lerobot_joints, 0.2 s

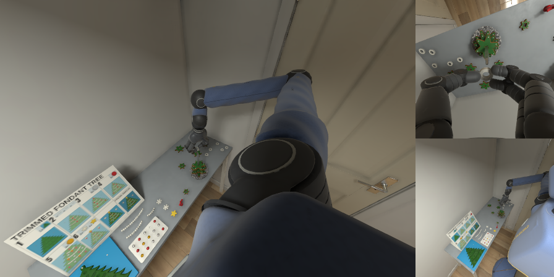R joints 57 88 -68 130 -77 -18 61, 505 -540 245, 17 -6 -98, 34 94 0, 17, tips 0 -19 158, 15 21 159, -15 20 160. Torso joints 898. Base. Head -55 43. Camera 102 -79 899, 42 -60 -68, -82 -57 0
{"j1.pos": 57.0, "j2.pos": 87.5, "j3.pos": -68.0, "j4.pos": 130.4, "j5.pos": -77.3, "j6.pos": -17.6, "j7.pos": 60.7, "grip.pos": 11, "thumb_x.pos": 0.0, "thumb_y.pos": -19.1, "thumb_z.pos": 158.1, "index_x.pos": 15.2, "index_y.pos": 20.5, "index_z.pos": 159.5, "middle_x.pos": -15.2, "middle_y.pos": 19.9, "middle_z.pos": 159.8, "t1.pos": 897.9, "forward.pos": 0.0, "left.pos": 0.0, "turn_left.pos": 0.0, "pan.pos": -55.3, "tilt.pos": 42.6}

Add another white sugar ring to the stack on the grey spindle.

{"j1.pos": 57.0, "j2.pos": 87.5, "j3.pos": -68.0, "j4.pos": 130.3, "j5.pos": -77.3, "j6.pos": -17.4, "j7.pos": 60.5, "grip.pos": 1, "thumb_x.pos": 0.0, "thumb_y.pos": -17.1, "thumb_z.pos": 157.2, "index_x.pos": 15.2, "index_y.pos": 17.2, "index_z.pos": 158.0, "middle_x.pos": -15.2, "middle_y.pos": 17.4, "middle_z.pos": 158.7, "t1.pos": 897.9, "forward.pos": 0.0, "left.pos": 0.0, "turn_left.pos": 0.0, "pan.pos": -55.3, "tilt.pos": 42.6}
